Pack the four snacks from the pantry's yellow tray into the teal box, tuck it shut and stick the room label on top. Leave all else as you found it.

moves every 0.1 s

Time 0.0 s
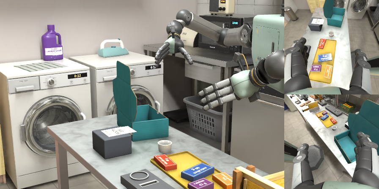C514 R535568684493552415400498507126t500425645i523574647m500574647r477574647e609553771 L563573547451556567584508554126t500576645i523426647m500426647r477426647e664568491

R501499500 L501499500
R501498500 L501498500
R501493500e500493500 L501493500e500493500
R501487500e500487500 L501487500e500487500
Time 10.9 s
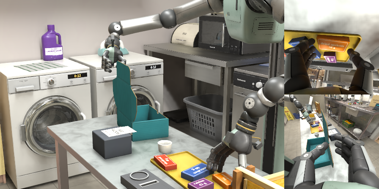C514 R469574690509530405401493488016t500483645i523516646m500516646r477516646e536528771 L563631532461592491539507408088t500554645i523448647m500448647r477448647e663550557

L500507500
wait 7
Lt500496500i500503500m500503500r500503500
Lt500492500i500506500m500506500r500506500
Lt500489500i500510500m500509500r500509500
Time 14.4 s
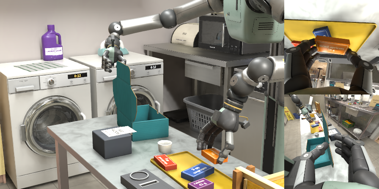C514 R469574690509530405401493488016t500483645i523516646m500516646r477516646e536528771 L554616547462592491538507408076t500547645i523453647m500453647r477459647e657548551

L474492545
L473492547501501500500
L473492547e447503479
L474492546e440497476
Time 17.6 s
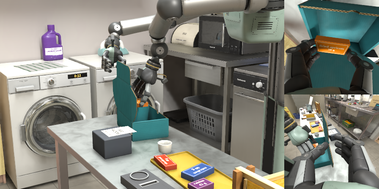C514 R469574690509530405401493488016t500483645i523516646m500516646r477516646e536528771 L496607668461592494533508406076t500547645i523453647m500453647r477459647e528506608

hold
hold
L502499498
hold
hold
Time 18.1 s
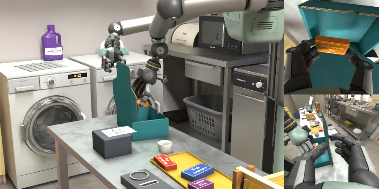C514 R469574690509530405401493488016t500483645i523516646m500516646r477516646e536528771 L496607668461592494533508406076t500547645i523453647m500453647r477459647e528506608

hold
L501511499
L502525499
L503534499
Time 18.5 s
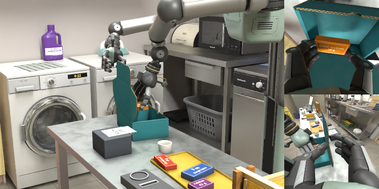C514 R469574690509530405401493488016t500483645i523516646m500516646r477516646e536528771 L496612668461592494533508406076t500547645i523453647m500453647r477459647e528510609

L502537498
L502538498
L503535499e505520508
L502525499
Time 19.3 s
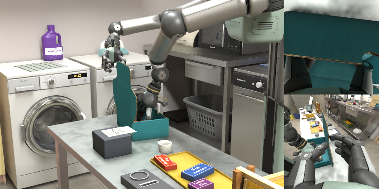C514 R469574690509530405401493488016t500483645i523516646m500516646r477516646e536528771 L496633668461592494533508406076t500547645i523453646m500453647r477459647e531523612

hold
L501499499t500493500i500504500m500506500
L501498499t500498500i500501500m500502500
L502497499t500501500i500499500m500499500
L502495499r500499500
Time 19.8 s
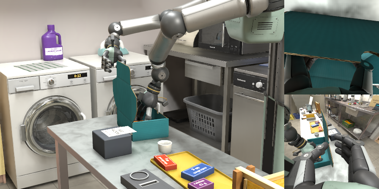C514 R469574690509530405401493488016t500483645i523516646m500516646r477516646e536528771 L496633668461592494533508406079t500548645i523452646m500452647r477459647e531523612

L501484499t500501500i500499500m500499500r500498500
L501471499t500501500i500499500m500499500
L501457497499501500500t500503500i500497500m500497500r500496500e493473492
L503452493498503499500t500504500i500497500m500497500r500495500e493468490
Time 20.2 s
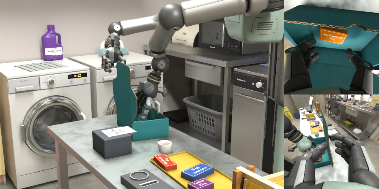C514 R469574690509529405401493488016t500483645i523516646m500516646r477516646e536528771 L497619667461592494532507406082t500550645i523451647m500450647r477457647e529516610

L509457479495511497500t500503500i500498500r500493500e495467479
L515469464492519495500m500500499r500494500e498471466
L519482453490524493500m500501500e501474460
L521492448488527493500
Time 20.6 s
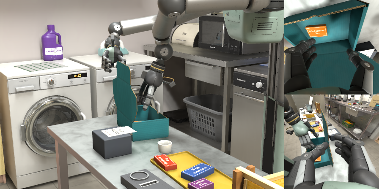C514 R469574690509530405401493488016t500483645i523516646m500516646r477516646e536528771 L503607651466594493503494400084t500552645i523449646m500449646r477450647e528502596

L521496449488527493500
L521496449488527492500
L521495449488528492500e511483464
L522496448488529492500e513482465
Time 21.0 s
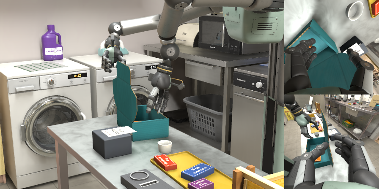C514 R469574690509530405401493488016t500483645i523516646m500516646r477516646e536528771 L512606629473596489460478411084t500552645i523449646m500450647r477450647e532495580

L522497448488529492500e514486467
L521499449488529492500e518498462
L521501449487530492500e519501464
L521502449487531492500e521504465
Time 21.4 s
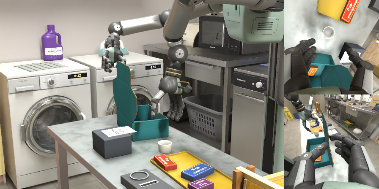C514 R469574690509530405401493488016t500483645i523516646m500516646r477516646e536528771 L521606607478596482423472443084t500552645i523449646m500450647r477450647e540492563

L520502450487531492500e524507464
L521504450487532491500e525507466
L521506449486533491500e529508467
L520507451486533491500e528511469
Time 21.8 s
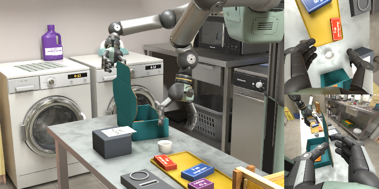C514 R469574690509530405401493488016t500483645i523516646m500516646r477516646e536528771 L529608587479595475404475485084t500552645i523449646m500450647r477450647e552495548

L519508453487533491500e533512468
L519510454487533490500e539517468
L520510455487533490500e546519468
L519509455486533491500e552520470
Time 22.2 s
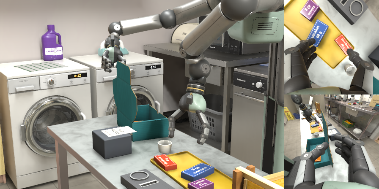C514 R469574690509530405401493488016t500483645i523516646m500516646r477516646e536528771 L538612564478592466409494542084t500552645i523449646m500450647r477450647e570501533

L518510457487531492500e554515474
L517511458488530492500
L512515470491522494500
L507521484495513497500e522511496
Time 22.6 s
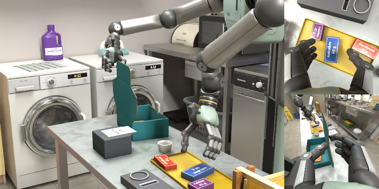C514 R470574690509530405401493488016t500483645i523516646m500516646r477516646e536528771 L544619548474588461431511571084t500552645i523449646m500450647r477450647e591505524

L502517495498506499500e509511499
L502508499e502505500
Le499501500
hold
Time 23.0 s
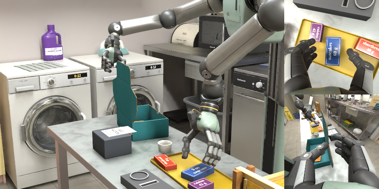C514 R469574690509530405401493488016t500483645i523516646m500516646r477516646e536528771 L544622547473588461433512573084t500552645i523449646m500450647r477450647e594508524

Lt500499500i500501500
L500501501t500495500i500504500m500504500r500503500
L499504500t500492500i500508500m500507500r500507500
L498507500t500490500i500505500m500510500r500510500e497506501
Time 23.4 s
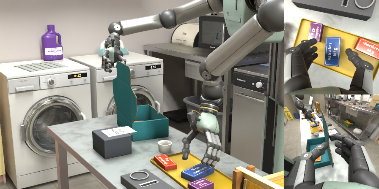C514 R469574690509530405401493488016t500483645i523516646m500516646r477516646e536528771 L544623547473588461433512573075t500547645i523454646m500454647r477454647e593508524

L498507500500499500500i500505500m500505500r500504500e498509502
L498507499t500501500i500505500m500505500r500504500
L499507499t500502500i500505500r500503500
L499509499t500499500
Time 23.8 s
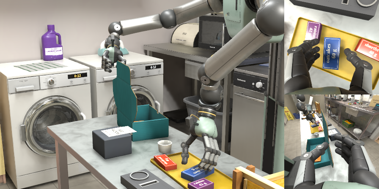C514 R469574690509530405401493488016t500483645i523516646m500516646r477516646e536528771 L542627547473588461432512573067t500545645i523459646m500460647r477459647e592511525

L499511498t500497500i500501500m500501500r500501500
L499513498t500499500
L499513498t500498500i500501500r500501500
L500509499t500497500i500502500m500502500r500502500
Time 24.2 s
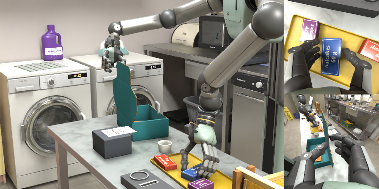C514 R469574690509530405401493488016t500483645i523516646m500516646r477516646e536528771 L542633546473588461432512573065t500543645i523460647m500460647r477460647e590514526

L500503500t500499500i500501500m500501500r500500499
Lt500499500i500499500m500500499
Li500499500m500499500r500501500
Lt500499500i500501500m500501500
L501500499500500499500t500496500i500505500m500505500r500504500
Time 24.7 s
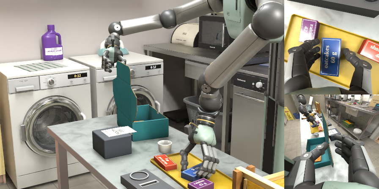C514 R469574690509530405401493488016t500483645i523516646m500516646r477516646e536528771 L541633546473588461432512573063t500541645i523460646m500460647r477460646e590514526

Lt500492500i500508500m500508500r500508500
L501499500t500489500i500511500m500510500r500511500
Lt500499500i500501500m500501500r500501500
Lt500496500i500501500m500502500r500503500
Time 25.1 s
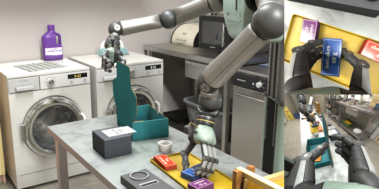C514 R469574690509530405401493488016t500483645i523516646m500516646r477516646e536528771 L542633546474588461433512573052t500536645i523468647m500466647r477465646e590514526

Lt500494499i500501500m500504499r500503500
L501498500t500492498i500503499
L501496500t500491498i500505499m500507499r500506499
L501490500m500508499
L501481500i500503500m500509499r500505499
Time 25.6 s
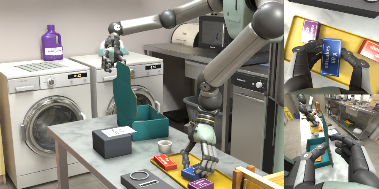C514 R469574690509530405401493488016t500483645i523516646m500516646r477516646e536528771 L541631546474588461433512573049t500533644i523472646m500466647r477467646e591513525

L501473500t500492499
L501468501
L501475500
L501489500
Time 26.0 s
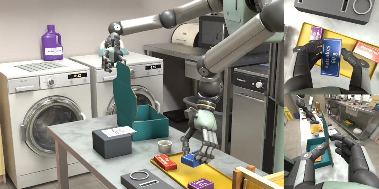C514 R469574690509530405401493488016t500483645i523516646m500516646r477516646e536528771 L541620546474588461433512573049t500533645i523472646m500467647r477468646e596509523

hold
hold
hold
hold
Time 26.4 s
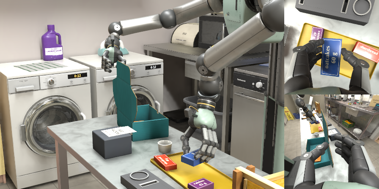C514 R469574690509530405401493488016t500483645i523516646m500516646r477516646e536528771 L542619546474588461432512573049t500533645i523472646m500467647r477468646e596508524

hold
L501500502
hold
hold
L496497514500501500500
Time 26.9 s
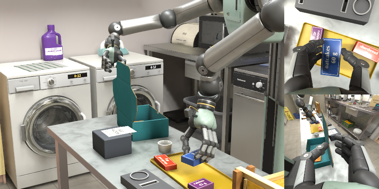C514 R469574690509530405401493488016t500483645i523516646m500516646r477516646e536528771 L541619546474588461432512573049t500533645i523472646m500467647r477468646e595509524

L490495529500503500500e467506510
L486494540500505500500e455507516
L483493546500505500500e447509523
L482493549500505500500
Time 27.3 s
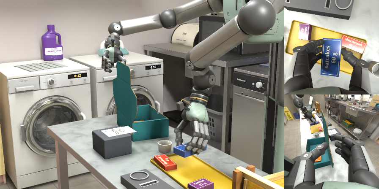C514 R469574690509530405401493488016t500483645i523516646m500516646r477516646e536528771 L535617562471588463437512577049t500533645i523472646m500467647r477468646e578512530

L482493550500505500500e443506535
L482493552500506500500e438496544
L481493551500506500500e437484553
L482493549499505500500e442479556
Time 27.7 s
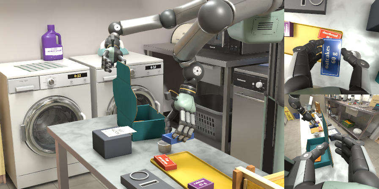C514 R469574690509530405401493488016t500483645i523516646m500516646r477516646e536528771 L527615584468589466444512582049t500533645i523472646m500467647r477468646e552510548

L482492550499505500500e449477563
L482493550500505500500e461481558
L482493549500506500500e471484554
L483493549500506500500e477486552
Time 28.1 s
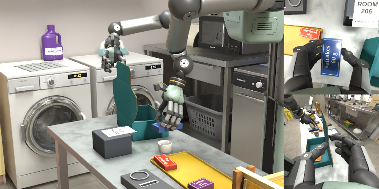C514 R469574690509530405401493488016t500483645i523516646m500516646r477516646e536528771 L518612606466588468451512586049t500533645i523472646m500467647r477468646e534502574

L482493550501506500500e483490549
Re497498498 L482493550501506500500e487488549
L482493550500506500500e490489548
L482492549500506500500
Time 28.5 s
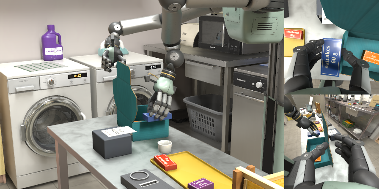C514 R469573690509529405401492488016t500483645i523516646m500516646r477516646e536527771 L510609628463588471459512590049t500533645i523472646m500467647r477468646e528496596

L484497548501505500500
L481503544501505500500
L480512538500505500500
L484525523
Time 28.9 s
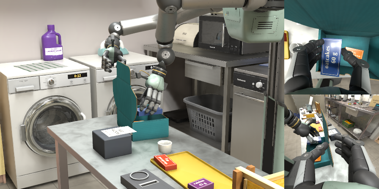C514 R469574690509530405401493488016t500483645i523516646m500516646r477516646e536527771 L501611648462588474466513593049t500533645i523472646m500467647r477468646e528500611

L487536507501502501500e503532509
L490540498
L492538495e505533499
L496528497e506531497
